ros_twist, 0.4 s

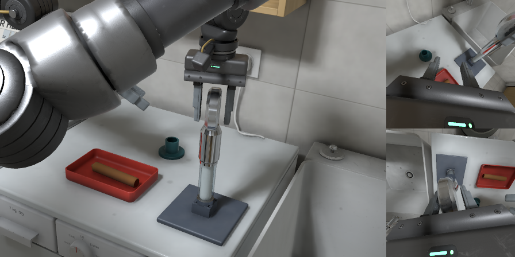R 487 -386 238, 0 0 -100, -13 99 0, 46. L 553 -211 216, 39 -66 -64, -86 -51 0, 50. Base. Camera -278 -549 608, 86 22 -46, 28 -96 6

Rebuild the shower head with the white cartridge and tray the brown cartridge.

right_twist: {linear: {x: 0.001, y: 0.001, z: 0.001}, angular: {x: 0.00, y: 0.00, z: -0.01}}
right_gripper: {position: 0.098}
left_twist: {linear: {x: 0.000, y: 0.000, z: 0.000}, angular: {x: 0.00, y: 0.00, z: 0.00}}
left_gripper: {position: 0.050}
cmd_vel: {linear: {x: 0.000, y: 0.000}, angular: {z: 0.000}}
